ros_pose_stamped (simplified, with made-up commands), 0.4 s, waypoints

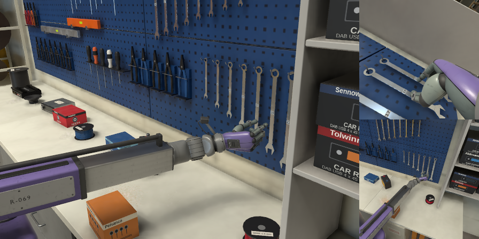R 227 925 1234, -6 97 24, 100 6 0, 11, tips 15 26 122, 15 68 123, 6 37 87, -9 31 78, -18 32 70. Camera 896 107 1646, -75 55 -35, 60 80 -3
pose: {position: {x: 0.2266, y: 0.9253, z: 1.2341}, orientation: {x: -0.422, y: -0.449, z: -0.542, w: 0.572}}
gripper: {position: 0.0111}
thumb: {thumb_x: 0.0153, thumb_y: 0.0264, thumb_z: 0.1224}
index: {index_x: 0.0149, index_y: 0.0685, index_z: 0.1229}
middle: {middle_x: 0.0061, middle_y: 0.0367, middle_z: 0.0866}
ring: {ring_x: -0.0089, ring_y: 0.0313, ring_z: 0.0782}
little: {little_x: -0.0185, little_y: 0.0319, little_z: 0.0705}

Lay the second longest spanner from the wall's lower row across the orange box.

pose: {position: {x: 0.2227, y: 0.9480, z: 1.2314}, orientation: {x: -0.423, y: -0.448, z: -0.542, w: 0.572}}
thumb: {thumb_x: 0.0151, thumb_y: 0.0257, thumb_z: 0.1216}
index: {index_x: 0.0147, index_y: 0.0687, index_z: 0.1232}
middle: {middle_x: 0.0060, middle_y: 0.0368, middle_z: 0.0869}
ring: {ring_x: -0.0089, ring_y: 0.0312, ring_z: 0.0776}
little: {little_x: -0.0176, little_y: 0.0322, little_z: 0.0708}
